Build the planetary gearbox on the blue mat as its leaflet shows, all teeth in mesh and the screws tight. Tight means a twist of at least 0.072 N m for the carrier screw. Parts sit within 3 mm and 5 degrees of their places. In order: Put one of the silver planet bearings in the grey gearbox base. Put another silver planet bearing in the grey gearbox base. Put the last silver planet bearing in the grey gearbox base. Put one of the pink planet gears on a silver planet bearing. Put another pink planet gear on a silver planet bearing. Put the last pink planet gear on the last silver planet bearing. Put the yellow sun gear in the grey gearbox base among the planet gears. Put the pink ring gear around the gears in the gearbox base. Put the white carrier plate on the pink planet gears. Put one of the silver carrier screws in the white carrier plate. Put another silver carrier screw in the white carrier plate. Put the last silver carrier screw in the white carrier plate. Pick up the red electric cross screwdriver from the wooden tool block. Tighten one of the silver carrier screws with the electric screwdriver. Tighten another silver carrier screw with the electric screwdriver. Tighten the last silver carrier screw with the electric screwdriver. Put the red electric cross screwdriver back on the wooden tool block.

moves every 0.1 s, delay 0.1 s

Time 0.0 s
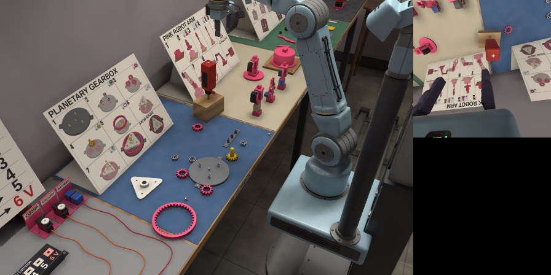C539 R508645573501600500449500414072e568609520

hold
B500505500
B500517500
B500533500
B499545500
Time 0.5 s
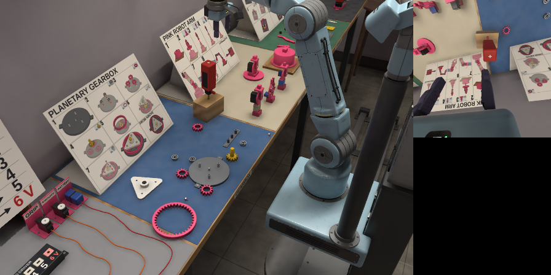C539 R506645569500600500449500414072e567609518

B499549500
B500547500
B500538500
B499524500
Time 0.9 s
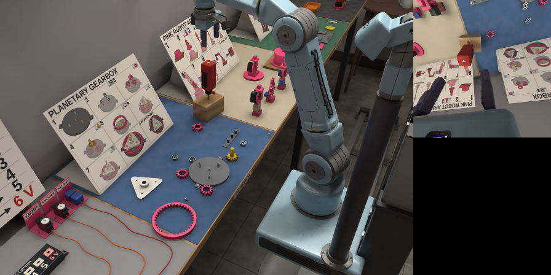C539 R496645553501600500449500414072e557609500

B499509500
hold
hold
hold
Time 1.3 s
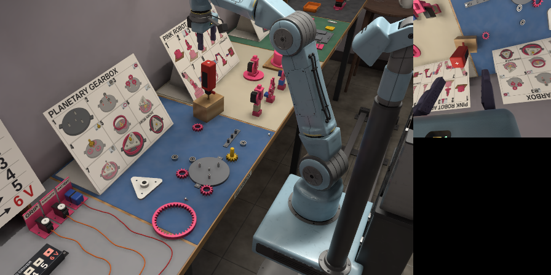C539 R493645547501600500449500414072e554609495

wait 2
R500501500
R500507500e500507500
R500515500e500515500
R500521500e500520500
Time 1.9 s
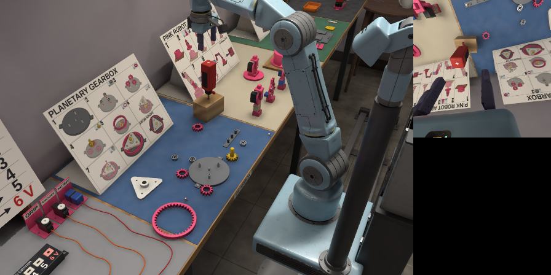C539 R493646547500600500449500414072e554610495

R500523500e501520500
R500523500e501520500
R500518500e500520500
R500510500e499516500
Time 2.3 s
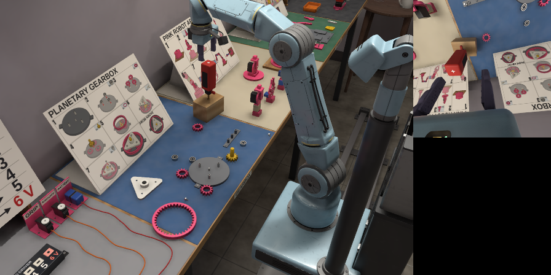C539 R493656547500600500449500414072e554619495

hold
hold
hold
hold
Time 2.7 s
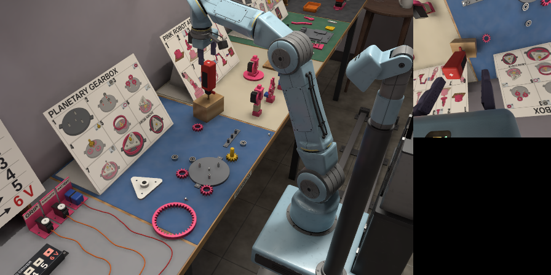C539 R493658547500600500449500414072e554623495

R501501499500500500464
R504506497
R508514493
R515526487
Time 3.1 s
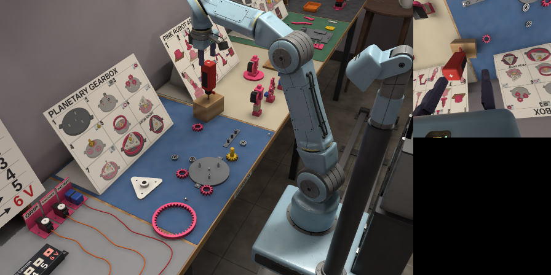C539 R494659547501600500449500414067e555622494

R522536482
R527543478
R529548476
R530549475
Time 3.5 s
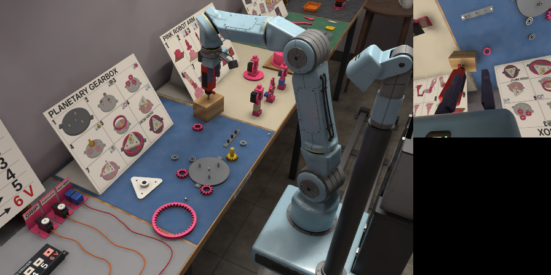C539 R503675539500600500449500414036e564618486

R530549475
R530549475
R529548476
R528545477
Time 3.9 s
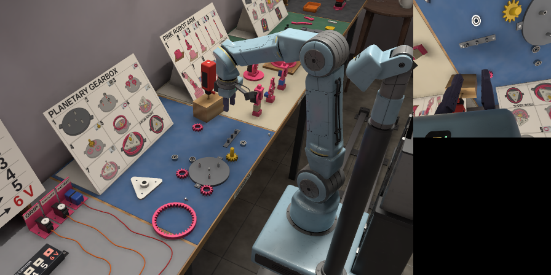C539 R516697528500600500449500414036e572615477

R525540480
R518528486
R510516491
R505508496
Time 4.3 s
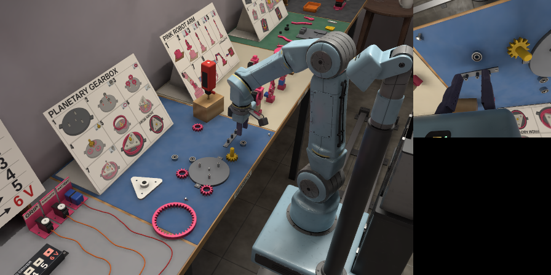C539 R526714519500600500449500414036e575615475

R502504498
hold
hold
hold
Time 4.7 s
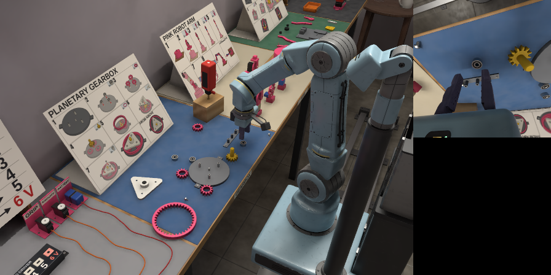C539 R528716518500600500449500414036e575615474

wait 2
R500505500
R500510500
R499515499
R500518499
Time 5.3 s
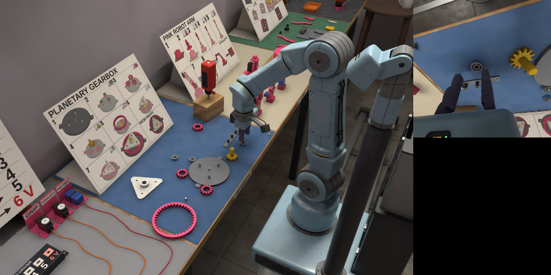C539 R527719518500600500449500414036e574615476

R500516500
R500511500
R500506500
R500502500
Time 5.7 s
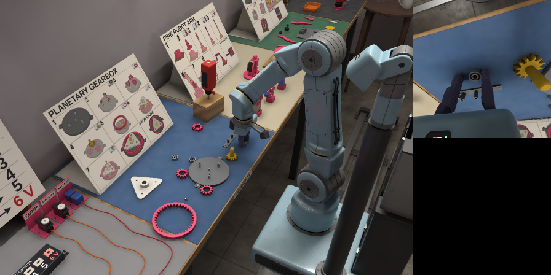C539 R527725518500600500449500414036e570616479

hold
R500500500500500500464
hold
hold
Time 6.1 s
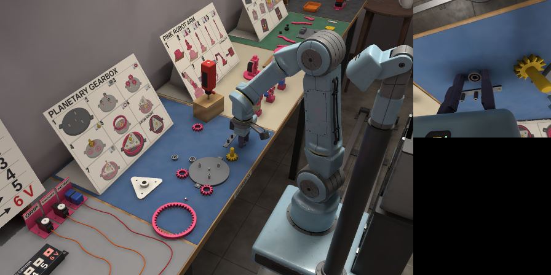C539 R527725518500600500449500414029e570616480

hold
hold
hold
hold
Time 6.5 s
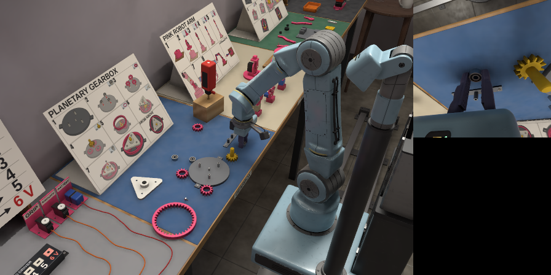C539 R527725518500600500449500414021e570616480

hold
R500493500
R498487499
R491486496
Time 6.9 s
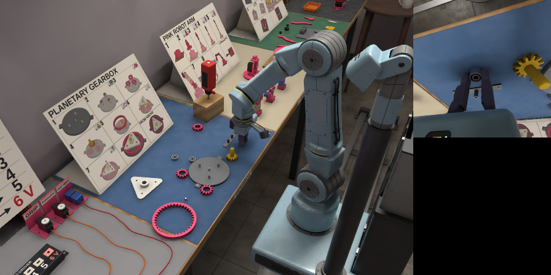C539 R527723518500600500449500414021e570616479

R482487493
R471490485
R462493476
R462495465
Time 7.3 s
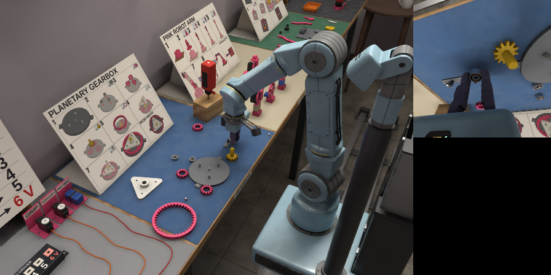C539 R517718513500600500449500414021e570615477

R469495457
R479496456
R488498459
R495499470
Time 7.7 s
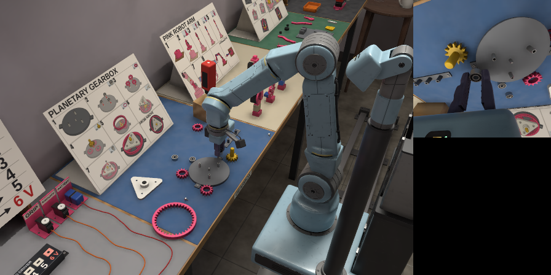C539 R505716495501600500449501414021e567616475

R499500483
R500500492
R500500496
hold
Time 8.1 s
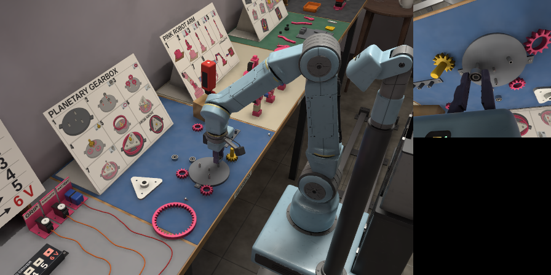C539 R504716488500600500449500414021e567615473

hold
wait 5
R500503501
R500506501
R500507501
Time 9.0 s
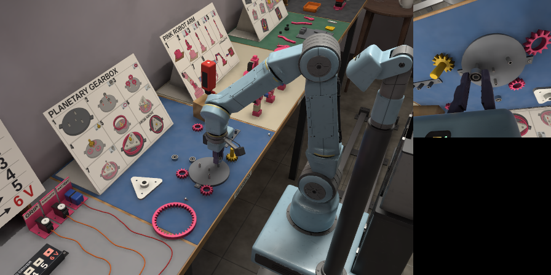C539 R504717488500600500449500414021e567615473

R500506500
R500506500
R499506500
R499510500
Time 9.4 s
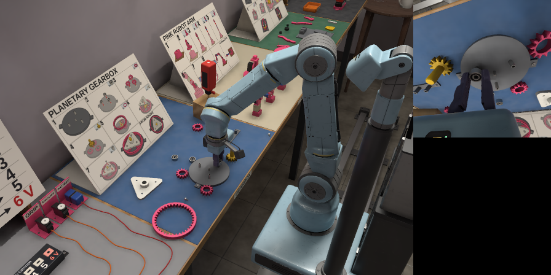C539 R504720488500600500449500414021e565616474

R500512500
R500508501
hold
R500502500
